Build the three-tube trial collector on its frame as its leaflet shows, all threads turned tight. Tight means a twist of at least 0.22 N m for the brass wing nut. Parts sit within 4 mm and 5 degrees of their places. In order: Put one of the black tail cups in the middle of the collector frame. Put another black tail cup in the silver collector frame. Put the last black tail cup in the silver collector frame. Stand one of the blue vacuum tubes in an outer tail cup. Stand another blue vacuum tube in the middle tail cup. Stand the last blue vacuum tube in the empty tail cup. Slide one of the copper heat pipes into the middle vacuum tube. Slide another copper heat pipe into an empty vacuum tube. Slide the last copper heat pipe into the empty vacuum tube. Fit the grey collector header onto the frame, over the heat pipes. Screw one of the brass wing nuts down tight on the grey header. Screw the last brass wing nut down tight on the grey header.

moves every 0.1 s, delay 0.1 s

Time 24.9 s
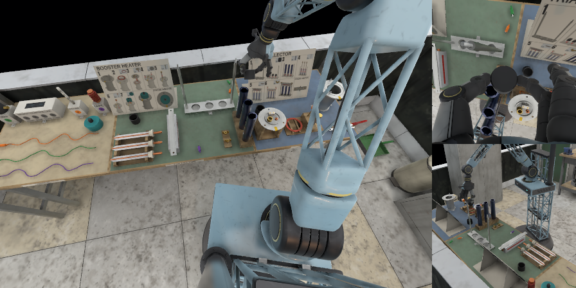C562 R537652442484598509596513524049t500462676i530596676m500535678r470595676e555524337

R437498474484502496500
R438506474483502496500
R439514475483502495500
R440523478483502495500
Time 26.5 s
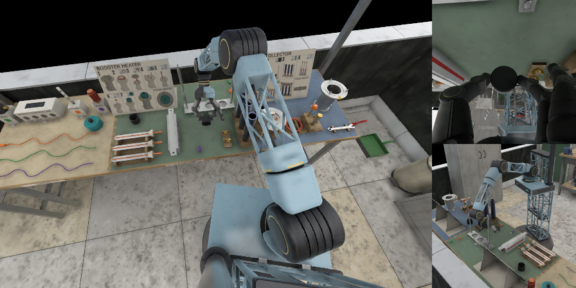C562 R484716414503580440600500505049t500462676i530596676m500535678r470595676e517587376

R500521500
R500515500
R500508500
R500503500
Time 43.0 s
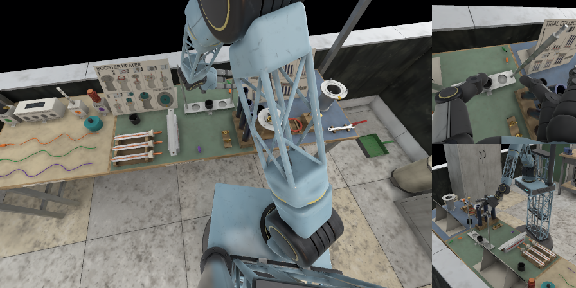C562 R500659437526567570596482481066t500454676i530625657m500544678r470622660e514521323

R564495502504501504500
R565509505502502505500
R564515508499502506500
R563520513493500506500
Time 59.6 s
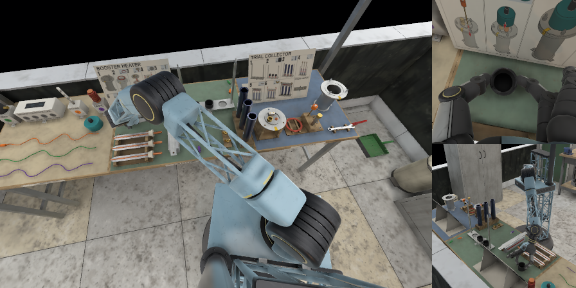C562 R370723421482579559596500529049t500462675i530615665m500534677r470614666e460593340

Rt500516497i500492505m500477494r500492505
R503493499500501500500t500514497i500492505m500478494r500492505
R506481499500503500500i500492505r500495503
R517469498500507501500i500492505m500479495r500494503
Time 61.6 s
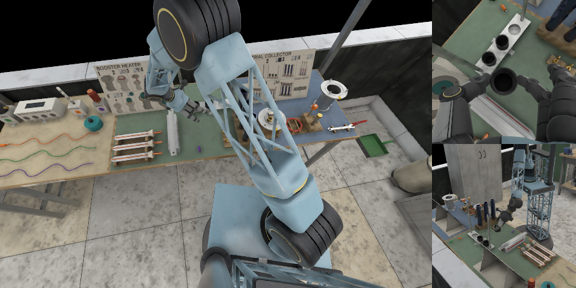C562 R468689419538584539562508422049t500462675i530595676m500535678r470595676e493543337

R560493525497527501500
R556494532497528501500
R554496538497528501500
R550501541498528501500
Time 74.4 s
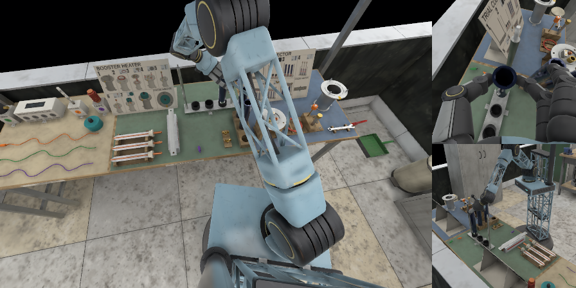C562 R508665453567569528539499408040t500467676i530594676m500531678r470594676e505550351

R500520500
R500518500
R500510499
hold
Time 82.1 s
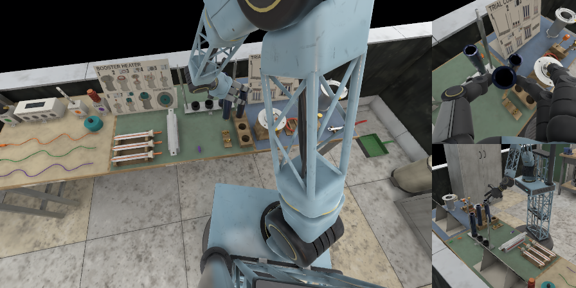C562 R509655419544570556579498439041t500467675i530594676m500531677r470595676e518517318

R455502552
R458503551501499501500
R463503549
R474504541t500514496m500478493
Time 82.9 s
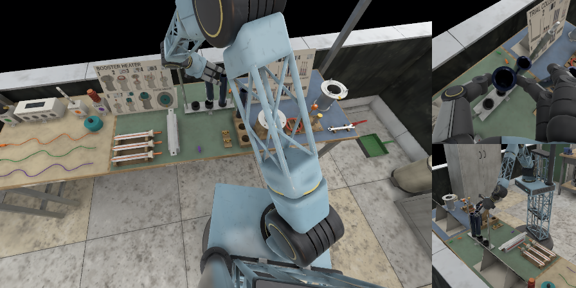C562 R487658449544570556580499440041t500467675i530594676m500531678r470594676e507535337

hold
R500507500
R500515500
R500518500
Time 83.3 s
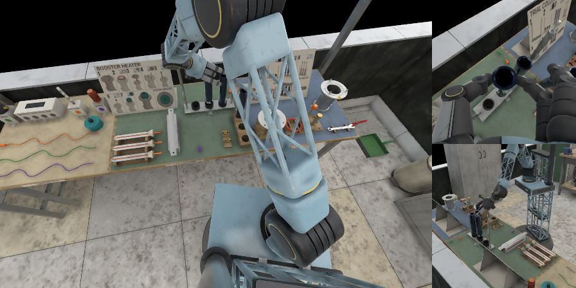C562 R487661449543570557580499440041t500467675i530594676m500531678r470594676e506536338

R500516500
R501515499
R501518499
R500520500
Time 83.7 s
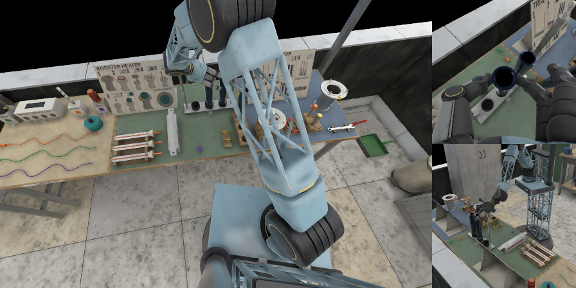C562 R487669449543570557580499440041t500467675i530594676m500531678r470594676e503540341

R500519500
R500511500
hold
R500502499
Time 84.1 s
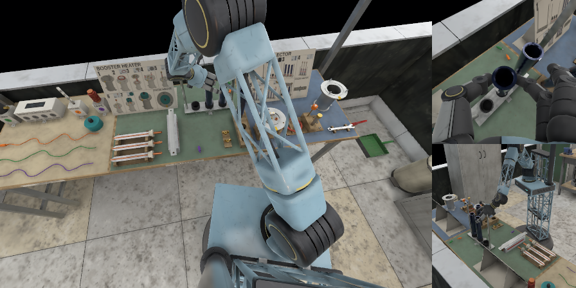C562 R487673449543570557580500440041t500467675i530594676m500531678r470594676e502543342

hold
R501502500499500500500t500510497m500483495
Rt500503499m500494499
Rt500499500m500500501
R500502499m500501500
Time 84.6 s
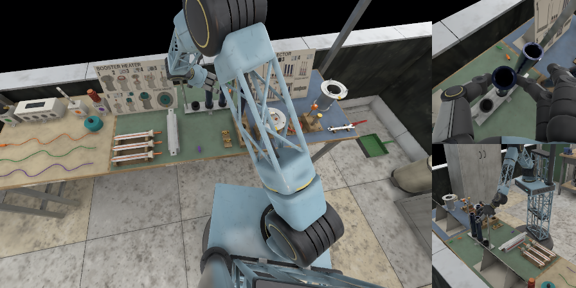C562 R487673449543570557580499440043t500466675i530594676m500532678r470594676e502542343

hold
Rt500499500m500501499
Rt500497500m500502500
Rt500496500m500503500
Rt500497500m500502500
Rt500499500i500511494m500502500r500511494
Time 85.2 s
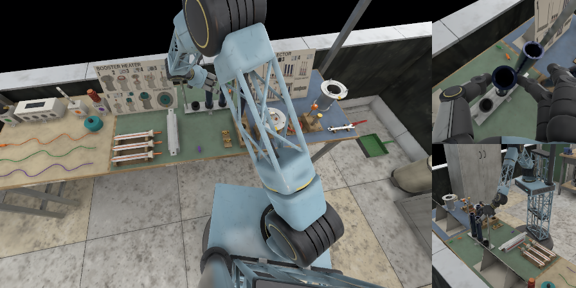C562 R487674449543570556580499440050t500462675i530594676m500535678r470594676e502543343

Ri500517491r500517491
Ri500517491r500517491
Rt500499500i500516490r500516490
Ri500514489r500514489
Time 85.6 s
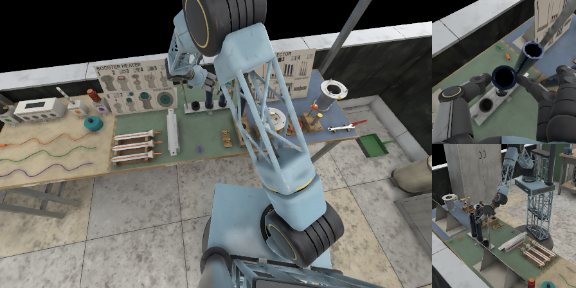C562 R487674449543570556580499440051t500462675i530612667m500536678r470613667e502543343

Ri500511491r500511491
R500498499t500498500i500508494m500502500r500508494
R497488496t500497500m500503500
R495478493500501501500m500503500
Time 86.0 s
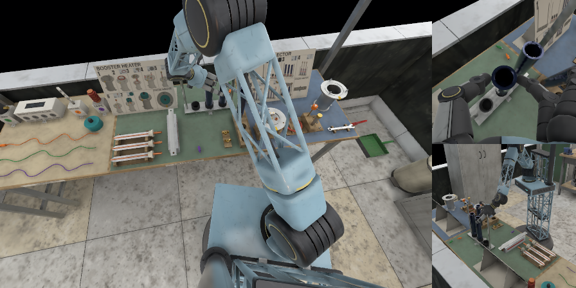C562 R487672448543570556580499440053t500460675i530624657m500537678r470624657e502541341

R497472490500506503500
R502473489500513507500
R508478488499521511500
R513484488499528513500
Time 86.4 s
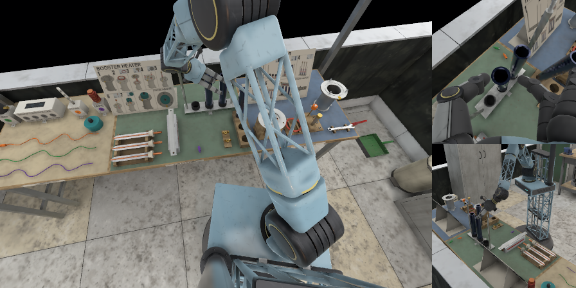C562 R487661444546574549568506427057t500459675i530624657m500539678r470624657e507535338

R517490488499531514500
R517494488500532514500
R519495488500532513500
R519495488500533512500e512498504
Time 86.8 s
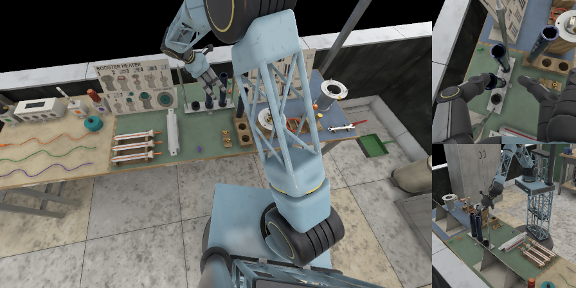C562 R494658438547584528527517405057t500459675i530624657m500539678r470624657e513534339

R519496489500533512500e512498504
R519497488500533512500e515498504
R520498488499533511500
R520498489499533510500
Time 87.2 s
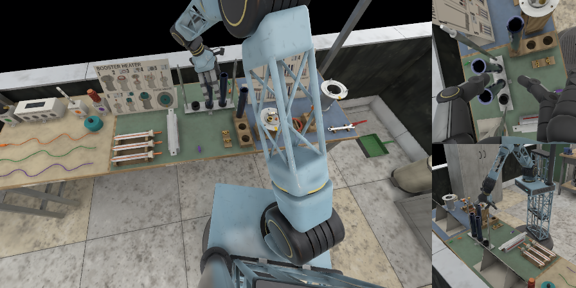C562 R502657432540591507477518404057t500459675i530624657m500539678r470624657e518532340

R520497489499534509500
R521497488499534509500
R521498488499533509500
R521498488499533509500
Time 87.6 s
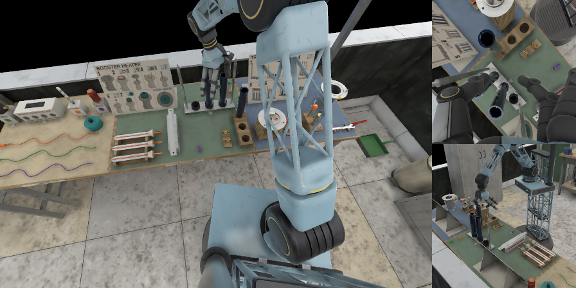C562 R509656427527596490433511426057t500459675i530624657m500539678r470624657e526530341

R521498488498534508500
R521499488498534508500
R520499488497533508500
R521498488497533507500e517493496
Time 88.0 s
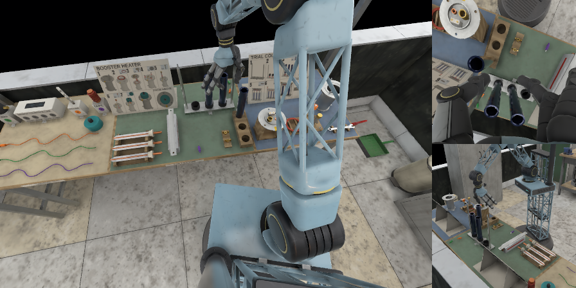C562 R517655422507598479406500467057t500459675i530624657m500539678r470624657e535527340

R521499488496533507500
R520500488496533507500
R520500489496533507500
R520499489495533507500
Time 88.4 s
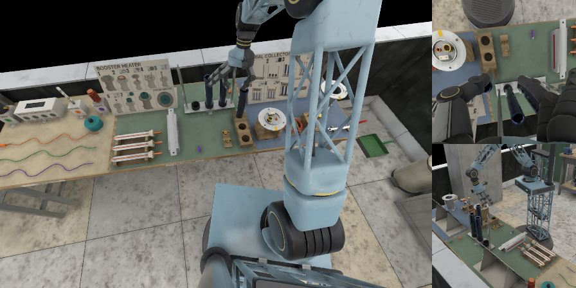C562 R525655417486596476402490516057t500459675i530624657m500539678r470624657e543524338

R519500489495533508500
R520500490494533508500
R519500491494533508500
R518501494494532508500e516496494
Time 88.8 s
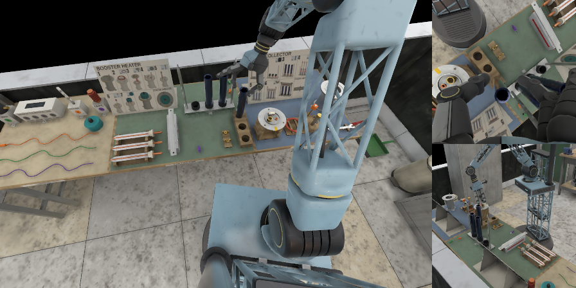C562 R533655413465591480423483561057t500459675i530624657m500539678r470624657e551522334

R517501496493532508500e514497495
R516501499493532509500e516498497
R514501503492532510500e516500499
R513502507492531510500
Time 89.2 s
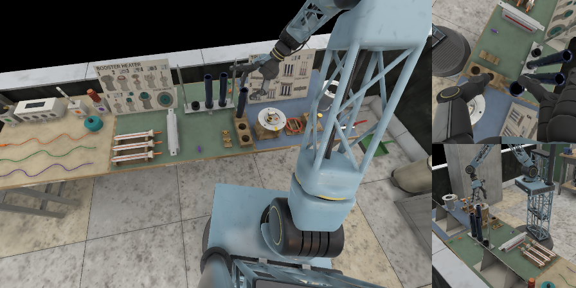C562 R539655413447584493462484591057t500459675i530624657m500539678r470624657e558521333

R510504511492531511500
R509504514492531511500
R507506516493529511500
R505507516494526510500
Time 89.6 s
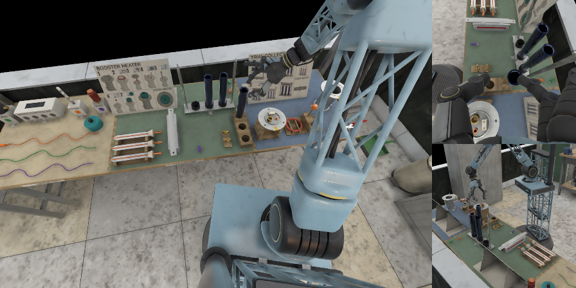C562 R543657419435575510507493599057t500459675i530624657m500539678r470624657e564522335

R502509513495520508500
R501508509497514506500
R499505505499507503500
hold
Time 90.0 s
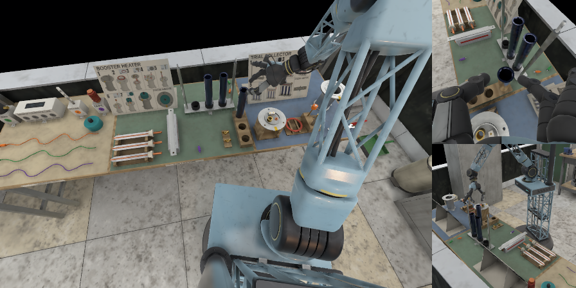C562 R543660423431570521529500596057t500459675i530624657m500539678r470624657e567524337

R500500500500500500500
hold
R500502500
R496509501
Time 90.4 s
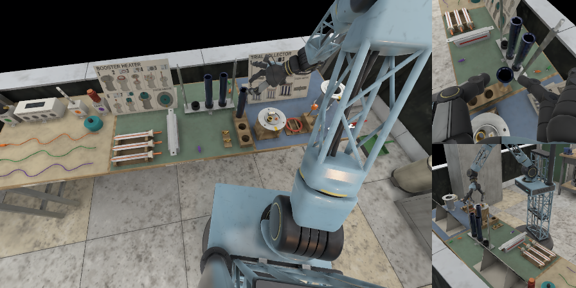C562 R543660423431570521529500596057t500459675i530624657m500539678r470624657e567524337

R493518503
R492524505
R491524504e498514517
R491522503e498513515
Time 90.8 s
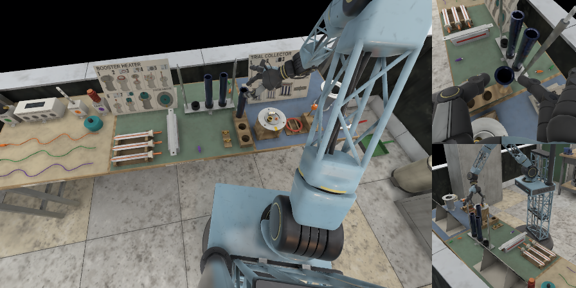C562 R540669425431570521529500596057t500459675i530624657m500539678r470624657e567529343

R492518503e499510512
R496511501e500506507
Re500502502
hold
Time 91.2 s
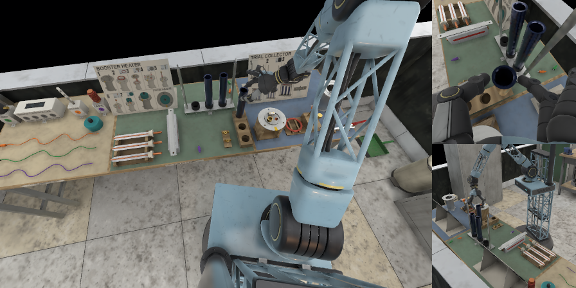C562 R538674426431570521529500596057t500459675i530624657m500539678r470624657e566532346

hold
Rt500501500m500499500
Rt500504500m500495500
Rt500508500m500492500
Rt500503501m500499500
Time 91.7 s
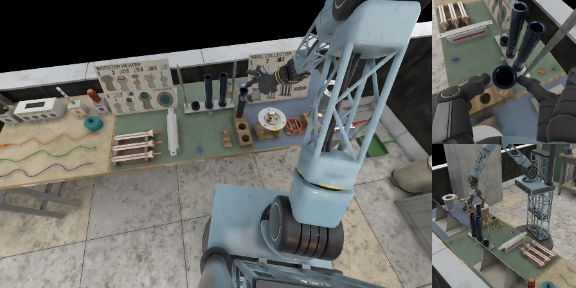C562 R538674426431570521529500596051t500461675i530624657m500535678r470624657e566532346

Rt500505500i500498502m500492499r500498502
Rt500500501i500500499m500499500r500500499
Rt500504500m500495500
Rt500504499m500496499r500501499
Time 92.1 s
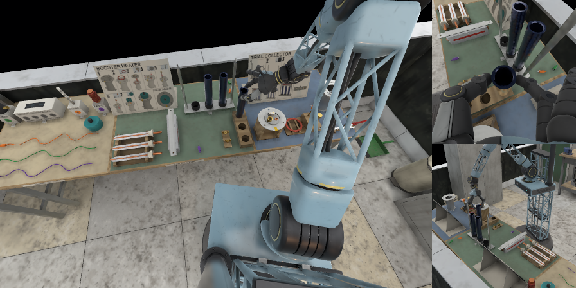C562 R538674425431570521529500596045t500464676i530622660m500533678r470623658e566532346

Rt500512497i500499500m500483495r500497503
Rt500518495i500497502m500473491r500495505
Rt500519494i500494504m500471490r500493506
Ri500495504r500492506
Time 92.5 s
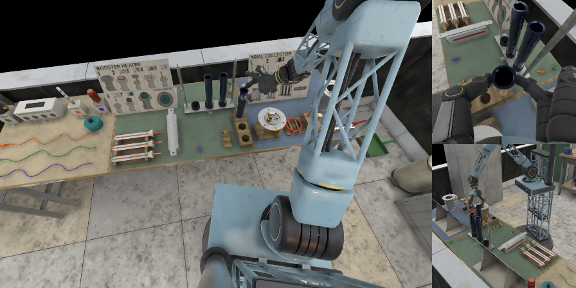C562 R538674425431570521529500596040t500467675i530613667m500531677r470620661e566532346

Rt500518495i500497502m500473491r500492506
Rt500517495i500499501m500474491r500492506
Rt500516496m500475492r500492505
R500497500i500497502r500492505
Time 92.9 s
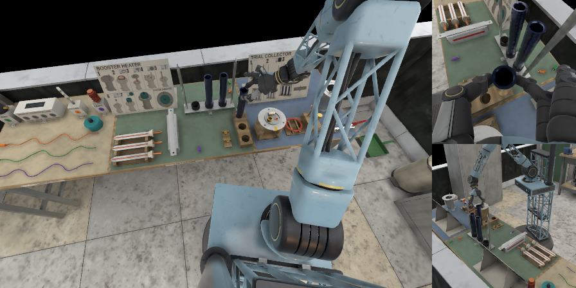C562 R538674425431570521529500596040t500467675i530609669m500531677r470611668e566532346

R500487500i500498501r500492505
R500476500t500515496m500476492r500492505
R500468500i500499500r500492505
R499466498i500497502m500476493r500494503
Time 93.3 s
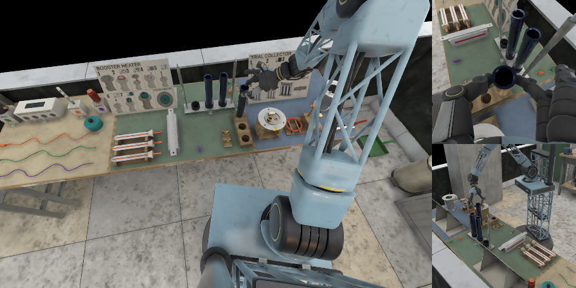C562 R538666426431570521529500596040t500467675i530607671m500531677r470601674e565528341

R494467491i500495503m500477493
R486470481500500501500t500514496i500495503
R472474470i500498501r500498501
R459478467i500499500r500498501
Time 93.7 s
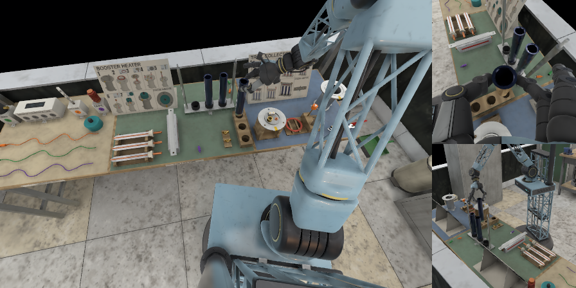C562 R532653418431569521530500596041t500467675i530602674m500531678r470597675e562519329

R447484476500498500500i500499500e477484476
R440490492500496500500i500498501
R437497509500495500500i500496502m500478493r500499500
R439500520500495500500
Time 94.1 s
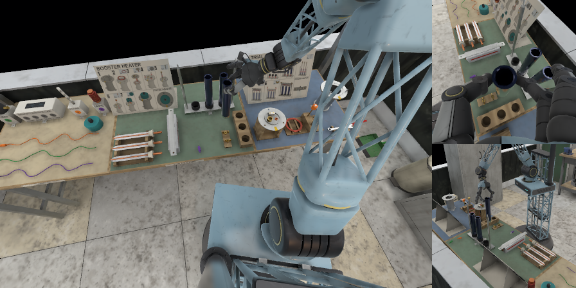C562 R508649414430569519525500597041t500467675i530600674m500531678r470596676e553515324

R442500528500495500500
R444501534500495500500
R447504538501495500500i500498501r500499500
R450507540501496500500e476526532
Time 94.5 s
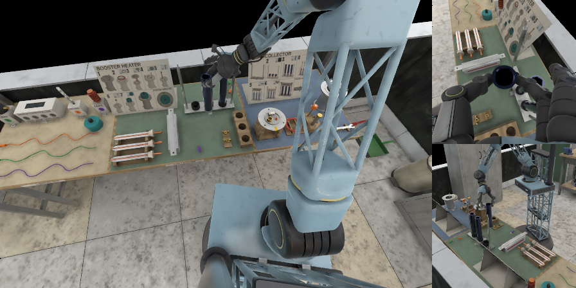C562 R483650427430570513518500598041t500467675i530598675m500531678r470595676e544522335

R458511542501496501500e477530534
R467515541501497501500
R480517535501498501500
R490515525501499500500
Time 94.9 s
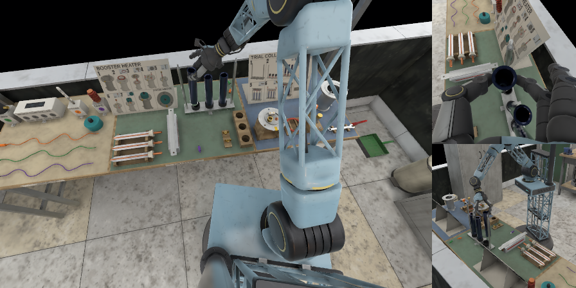C562 R468656443429570509512500599041t500467675i530597676m500531678r470594676e536535348

R497508513
hold
R502499500
hold
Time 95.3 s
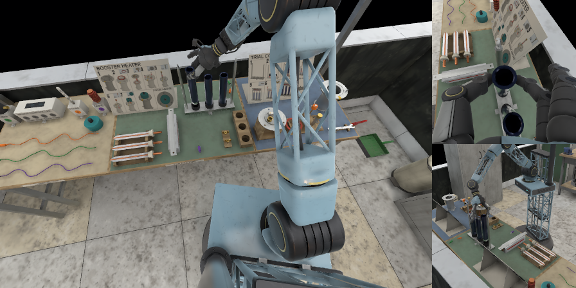C562 R467658446429570509512499599041t500467675i530597676m500531678r470594676e535538352

R500501501
R501507501
R502514501
R502517501500500501500
